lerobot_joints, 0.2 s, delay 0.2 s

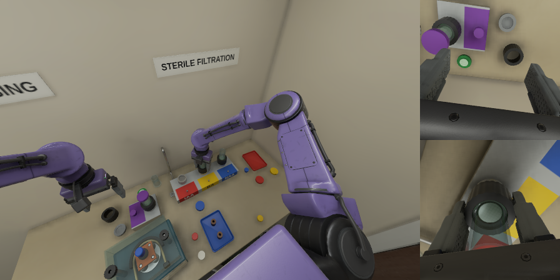R joints 118 32 34 95 -48 -60 -73, 526 -229 80, 0 0 -100, -76 -65 0, 55. L joints 151 14 23 109 -13 -61 46, 471 161 233, 0 0 -100, 7 100 0, 94. Torso joints 825. Base. Camera 122 -41 696, 63 -36 -69, -50 -87 0
{"right_j1.pos": 117.6, "right_j2.pos": 32.4, "right_j3.pos": 34.3, "right_j4.pos": 94.7, "right_j5.pos": -48.1, "right_j6.pos": -60.2, "right_j7.pos": -72.6, "right_grip.pos": 58, "left_j1.pos": 151.2, "left_j2.pos": 13.8, "left_j3.pos": 23.2, "left_j4.pos": 108.8, "left_j5.pos": -12.6, "left_j6.pos": -60.9, "left_j7.pos": 46.0, "left_grip.pos": 100, "t1.pos": 825.4, "forward.pos": 0.0, "left.pos": 0.0, "turn_left.pos": 0.0}

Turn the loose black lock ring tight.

{"right_j1.pos": 123.6, "right_j2.pos": 23.0, "right_j3.pos": 22.9, "right_j4.pos": 95.1, "right_j5.pos": -36.2, "right_j6.pos": -50.6, "right_j7.pos": -21.6, "right_grip.pos": 52, "left_j1.pos": 151.3, "left_j2.pos": 13.9, "left_j3.pos": 23.1, "left_j4.pos": 108.9, "left_j5.pos": -12.6, "left_j6.pos": -60.9, "left_j7.pos": 46.0, "left_grip.pos": 100, "t1.pos": 825.2, "forward.pos": 0.0, "left.pos": 0.0, "turn_left.pos": 0.0}
